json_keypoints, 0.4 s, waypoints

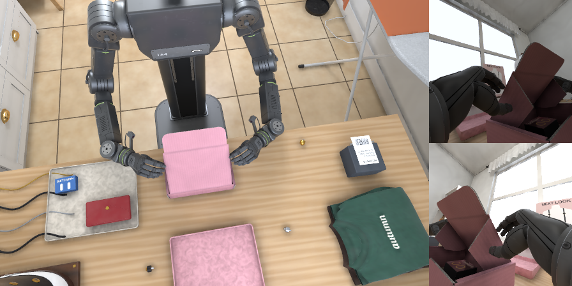R 455 -122 132, 30 90 -31, 53 12 84, 32, tips 12 15 104, 18 60 105, 3 59 105, -11 63 102, -22 57 92. L 458 128 132, 29 -91 -31, -52 13 -84, 34, tips 12 -13 105, 18 -60 105, 4 -59 105, -10 -60 102, -22 -56 93. Base. Camera 745 -7 1035, -36 8 -93, 16 99 2
{"right": {"points": [418.9, -230.4, 169.1, 441.0, -125.2, 109.6, 468.6, -119.2, 153.5], "thumb": [12.2, 14.7, 104.4], "index": [18.1, 60.4, 105.5], "middle": [3.3, 58.6, 105.3], "ring": [-10.6, 63.0, 101.9], "little": [-22.2, 56.7, 92.4]}, "left": {"points": [423.7, 236.2, 169.7, 444.0, 131.0, 109.4, 472.0, 124.2, 154.4], "thumb": [12.2, -13.4, 104.8], "index": [17.9, -59.7, 105.4], "middle": [3.6, -59.4, 105.1], "ring": [-10.3, -59.8, 102.5], "little": [-22.2, -56.2, 92.5]}, "base": [0.0, 0.0, 0.000]}

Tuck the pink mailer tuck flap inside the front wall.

{"right": {"points": [432.3, -254.3, 220.3, 441.3, -176.9, 116.3, 490.6, -140.9, 195.4], "thumb": [13.1, -9.6, 103.0], "index": [17.4, 87.9, 104.4], "middle": [3.3, 87.8, 104.5], "ring": [-10.7, 91.9, 101.1], "little": [-23.0, 86.6, 86.3]}, "left": {"points": [460.3, 261.9, 194.6, 466.7, 182.6, 92.0, 509.2, 143.6, 172.7], "thumb": [13.1, 9.6, 103.3], "index": [17.9, -85.3, 105.2], "middle": [3.5, -87.4, 105.6], "ring": [-10.3, -85.4, 102.2], "little": [-22.8, -84.8, 87.2]}, "base": [-0.2, 0.1, 0.000]}
